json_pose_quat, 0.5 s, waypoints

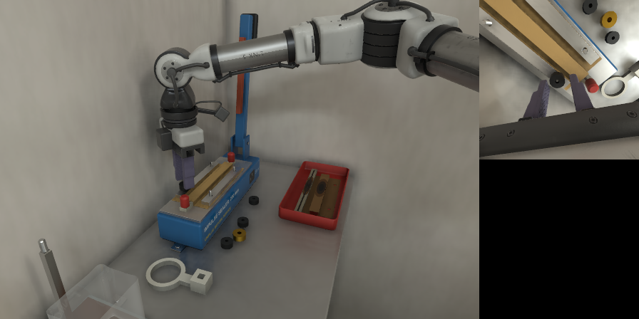R 835 76 109, 1 0 -100, -97 22 0, 33. Base. Camera 345 405 428, 64 -64 -43, -71 -71 0
{"arm": {"position": [0.835, 0.076, 0.109], "rotation": [0.003, -0.624, 0.782, -0.001], "gripper": 0.033}, "base": [0.000, 0.000, 0.000]}

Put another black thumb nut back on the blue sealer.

{"arm": {"position": [0.736, 0.075, 0.110], "rotation": [-0.001, -0.754, 0.657, 0.002]}}
